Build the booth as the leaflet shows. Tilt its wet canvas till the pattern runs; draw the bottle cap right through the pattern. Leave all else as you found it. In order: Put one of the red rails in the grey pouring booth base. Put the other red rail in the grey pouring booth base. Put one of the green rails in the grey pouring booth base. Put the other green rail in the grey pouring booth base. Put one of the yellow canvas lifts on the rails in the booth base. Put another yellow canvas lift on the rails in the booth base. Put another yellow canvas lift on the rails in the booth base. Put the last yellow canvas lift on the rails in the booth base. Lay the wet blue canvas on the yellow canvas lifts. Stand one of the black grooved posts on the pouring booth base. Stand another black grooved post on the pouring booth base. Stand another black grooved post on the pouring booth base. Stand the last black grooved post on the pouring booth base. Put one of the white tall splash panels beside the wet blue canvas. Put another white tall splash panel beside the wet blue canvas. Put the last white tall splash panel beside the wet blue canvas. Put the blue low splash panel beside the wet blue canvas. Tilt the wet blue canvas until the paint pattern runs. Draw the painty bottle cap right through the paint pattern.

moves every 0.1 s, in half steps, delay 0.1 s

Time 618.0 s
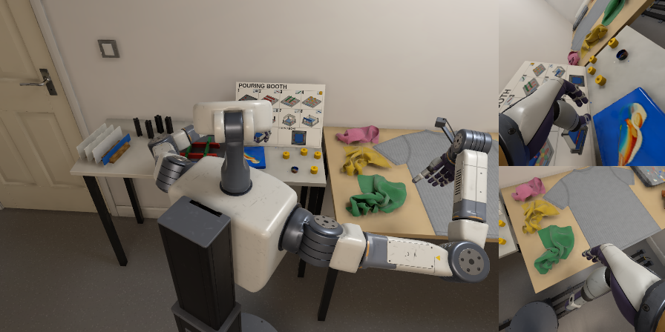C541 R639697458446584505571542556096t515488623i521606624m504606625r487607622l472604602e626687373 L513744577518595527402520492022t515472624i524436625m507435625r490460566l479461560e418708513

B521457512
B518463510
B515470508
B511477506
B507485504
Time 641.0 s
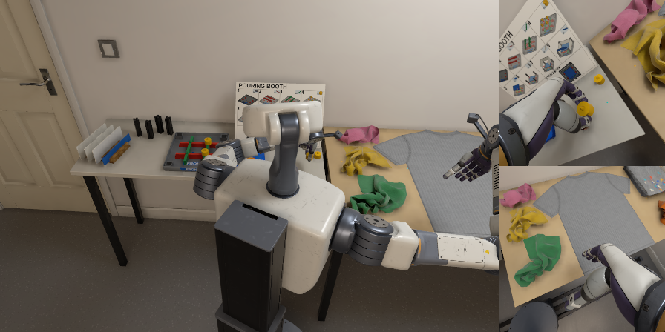C541 R665697464446584503568542560096t515488623i521606624m504606625r487607622l472604602e656687377 L562742547500600500497500400025t515475624i524435625m507436625r490460558l479460553e481712512

L392496516500482500500r500499498l500499499e414500499
L392500516499482501500i499509498l500499499e413498493
L392500516499484501500r500499499e415496489
L392500516500482500500e413492485
L390500515500482500500
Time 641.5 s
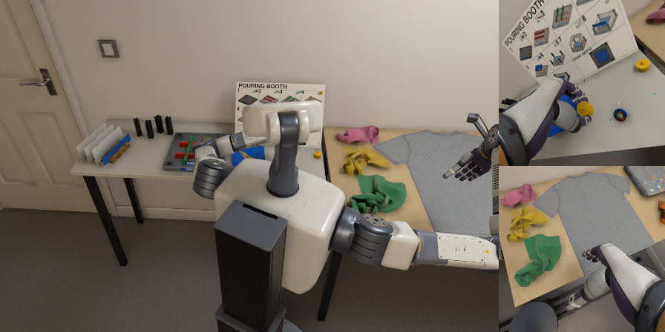C541 R665697464446584503568542560096t515488623i521606624m504606625r487607622l472604602e656687377 L533741552500600500513500401024t514475624i524435626m506436625r490458556l478459551e459711511

L392500516499482501500r499499499
L390500518499482501500
L392500516500482500500
L389500516500482500500
L392500516499484501500e423462469
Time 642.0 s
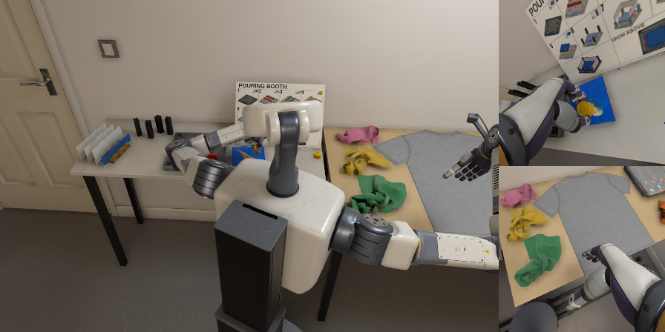C541 R665697464446584503568542560096t515488623i521606624m504606625r487607622l472604602e656687377 L507741556500600500528500404024t514475624i524435626m506436625r490457556l478459551e436707505

L392500516499484501500
L392498516501482501500
L390500515501482501500
L392500516500482500500
L392500516500482500500
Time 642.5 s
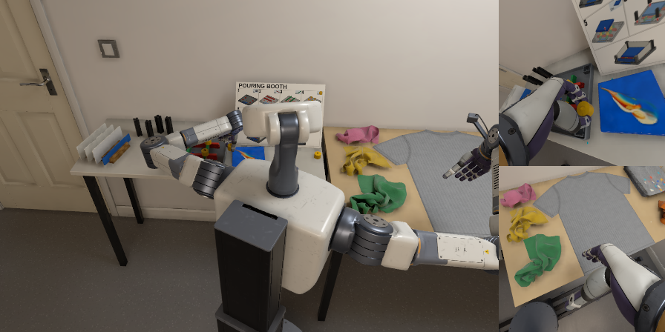C541 R665697464446584503568542560096t515488623i521606624m504606625r487607622l472604602e656687377 L476741561500600500544500410024t514475624i524435626m506436625r490457556l478459551e417697495

L392498516500482500500
L392498516500482500500
L389498516500482500500
L389500516500482500500
L392504516501482501500
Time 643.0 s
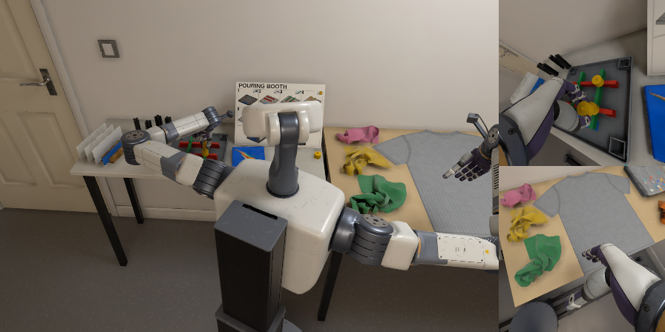C541 R665697464446584503568542560096t515488623i521606624m504606625r487607622l472604602e656687377 L448741565500600500558500418024t514475624i524435626m506436625r490457556l478459551e405685485

L393510515501484501500
L411524513500486500500i498510497m500505499
L448542509500492500500
L480546503
hold
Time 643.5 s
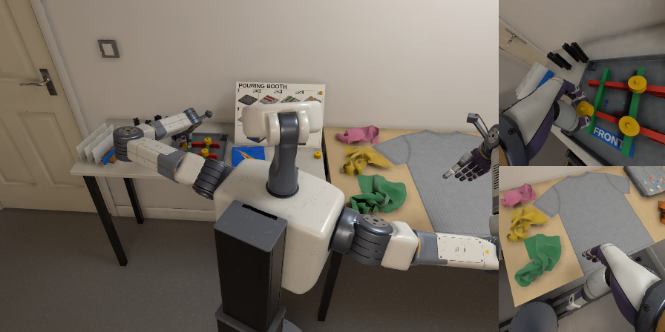C541 R665697464446584503568542560096t515488623i521606624m504606625r487607622l472604602e656687377 L427747569500600500567500425024t514475624i524435626m506436625r490457556l478459551e401677480

L499506499
hold
L500498500
L501500501
L501504501500498500500
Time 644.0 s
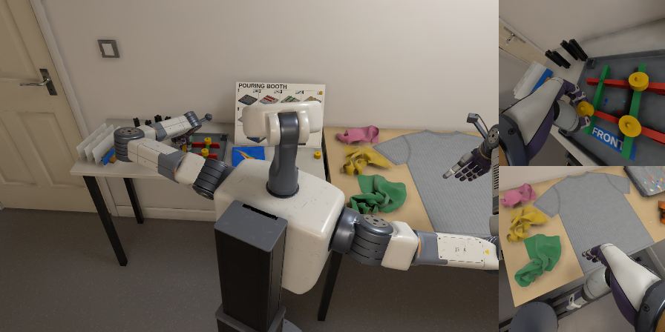C541 R665697464446584503568542560096t515488623i521606624m504606625r487607622l472604602e656687377 L426749569500600500566500425024t514475624i524435626m506436625r490457556l478459551e401678481

L501508501
L501510501
L501512501
L500512500
L500512500
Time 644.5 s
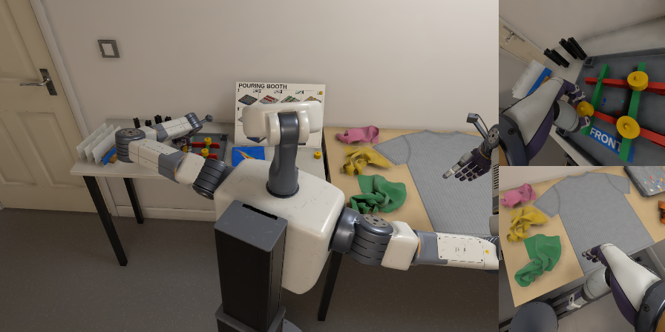C541 R665697464446584503568542560096t515488623i521606624m504606625r487607622l472604602e656687377 L427751569500600500567500426024t514475624i524435626m506436625r490457556l478459551e402679481

L500512500
L501510499
L500506500
hold
hold
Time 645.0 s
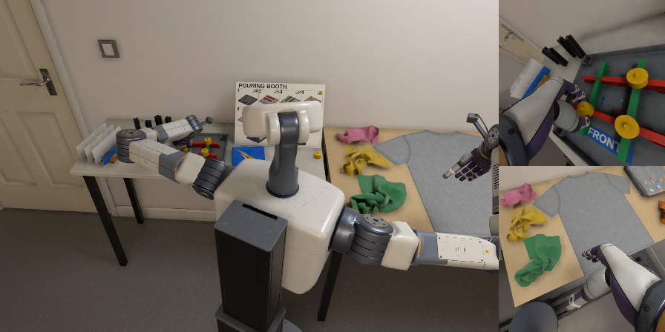C541 R665697464446584503568542560096t515488623i521606624m504606625r487607622l472604602e656687377 L427753569500600500567500426024t514475624i524435626m506436625r490457556l478459551e402680482

Lt502489498i499508498m500503499
L500498500t501496499i500503499m500501499
Lt500501500i500499500m500499500
L500492500t500503500i500497500m500497500
L503464500t500505500i500495500m500495500
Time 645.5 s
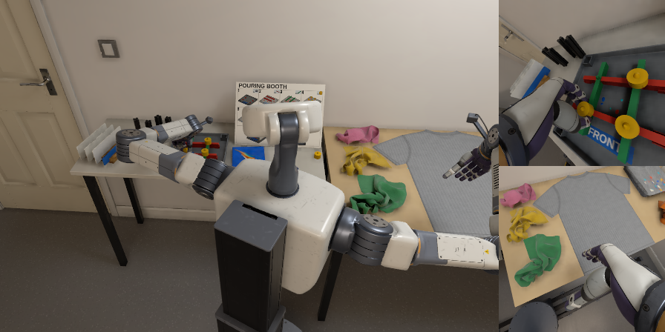C541 R665697464446584503568542560096t515488623i521606624m504606625r487607622l472604602e656687377 L427753569500600500567500426027t514477625i524434626m506435625r490457556l478459551e402680482

L513434501500504500500t501515500i500484500m500482500r500500503l500501502
L540422502500510500500t501511500m500485500r500501503l501502505
L567430502499518499500t501506500i499490500r500502507l500501504
L589456504499524499500i500498500r500501504
L603482504500528500500r500500504l500500502
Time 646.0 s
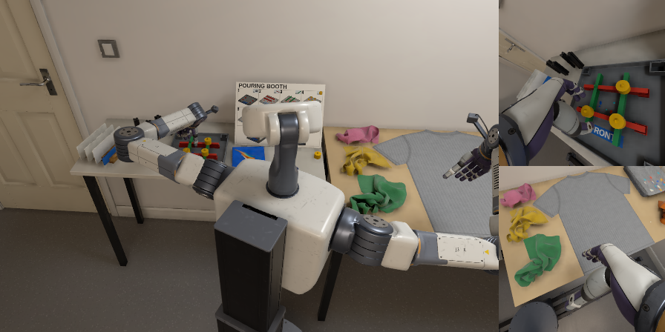C541 R665697464446584503568542560096t515488623i521606624m504606625r487607622l472604602e656687377 L436737569500600500560500420055t515489625i524418626m506419625r490459561l478460555e402678481

L611498505500528500500r500499503
L611498505500528500500r500500502l501500502e535546538
L609500503500528500500r500500502
L611500505501530499500l501500502
L611502505500530500500r500501501
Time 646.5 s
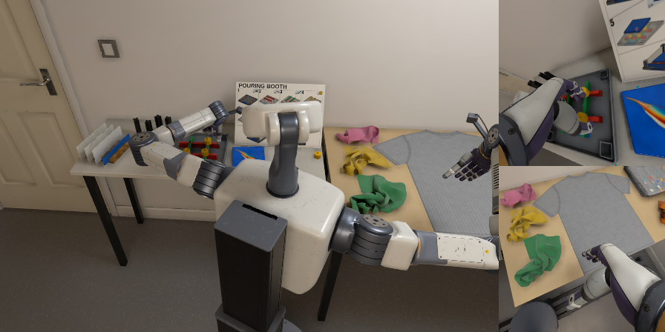C541 R665697464446584503568542560096t515488623i521606624m504606625r487607622l472604602e656687378 L465736570500600500538500407055t515488625i524419626m506418625r490459565l478460558e410690490

L608500505500528500500r500501501
L611500505500528500500l500501501
L611500505500528500500
L609500503500530500500
L611500505500530497500e566522535
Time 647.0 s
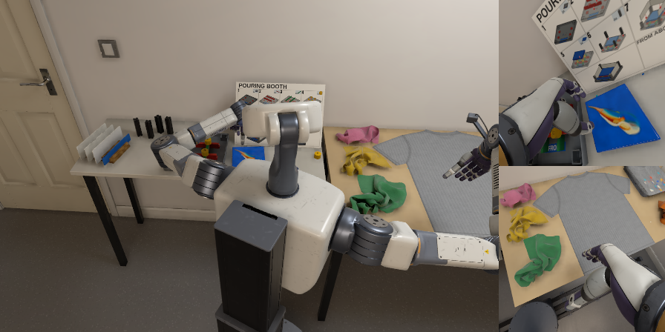C541 R665697464446584503568542560096t515488623i521606624m504606625r487607622l472604602e656687378 L494736571500600500513500401055t515488625i524419626m506418625r490460566l478461560e425701501

L609500503501528499500e568516533
L609500503500528500500e572514532
L609500503500528500500e575514529
L611500505501530499500e576508527
L611500505501530499500
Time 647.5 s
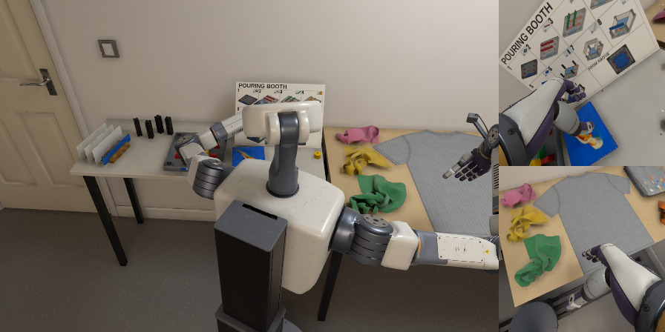C541 R665697464446584503568542560096t515488623i521606624m504606625r487607622l472604602e656687377 L522736572500600500486500401055t515488625i524419626m506418625r490460566l478461560e444705509

L609500503500528500500
L609498503500528500500
L611498505501528499500
L608500505501528499500
L608504505501528499500
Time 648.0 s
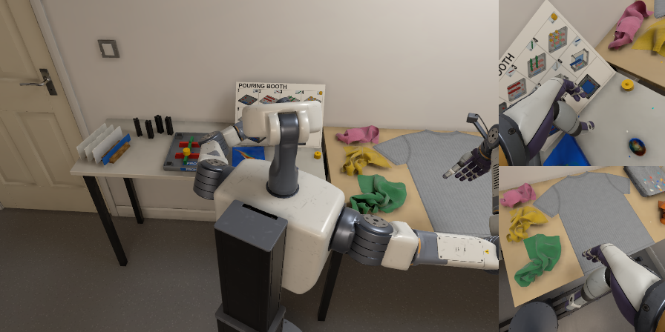C541 R665697464446584503568542560096t515488623i521606624m504606625r487607622l472604602e656687378 L551736573500600500461500408055t515488625i524419626m506418625r490460566l478461560e466706514

L603520504501528499500
L591540503501524499500
L561562502500516500500
L530568500e527518489
L507550501501502499500e505514494
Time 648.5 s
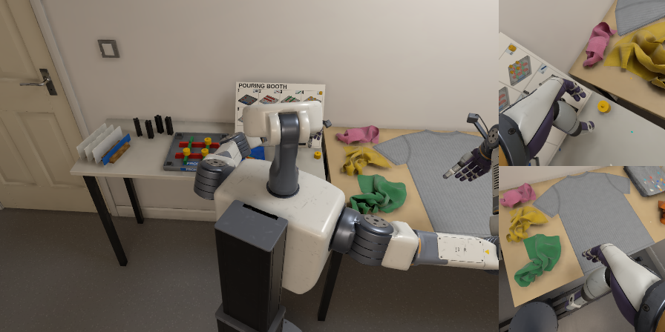C541 R665697464446584503568542560096t515488623i521606624m504606625r487607622l472604602e656687377 L573745573500600499443499418055t515488625i524419626m506418625r490460566l478461560e486706513

hold
hold
hold
hold
L514512497t500495500i500505500m500505500
